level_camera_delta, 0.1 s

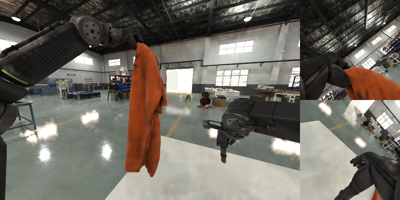R 274 261 343, 0 100 0, 47 0 88, 81, tips 13 -10 103, 18 89 104, 3 90 105, -11 90 102, -24 88 86. L -29 -133 444, 57 52 64, -35 86 -38, 0, tips 12 -31 105, 18 -44 106, 2 -43 106, -10 -38 103, -24 -40 92. Base. Head 28 10. Camera 1419, 0 18 98, 100 0 0

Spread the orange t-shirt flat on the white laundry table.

R500500500 L500505486500517501500t506461476i497525487m502513493r500499500l500500500 B500500500
